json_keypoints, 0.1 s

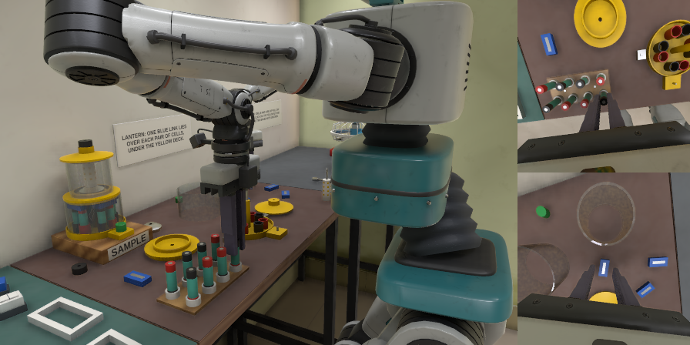R 502 -183 44, 0 0 -100, -42 -91 0, 42. L 287 188 55, 0 0 -100, 0 -100 0, 16. Base. Camera -83 740 367, 48 -84 -25, -87 -49 -2
{"right": {"points": [501.4, -182.8, 163.9, 514.6, -155.0, 43.8, 488.5, -211.6, 44.0]}, "left": {"points": [286.7, 188.1, 175.1, 287.1, 170.0, 55.1, 287.2, 206.1, 55.1]}, "base": [0.0, 0.0, 0.000]}

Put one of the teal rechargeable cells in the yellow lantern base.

{"left": {"points": [286.8, 188.1, 183.1, 287.1, 171.5, 63.1, 287.2, 204.6, 63.1]}, "base": [0.0, 0.1, 0.000]}
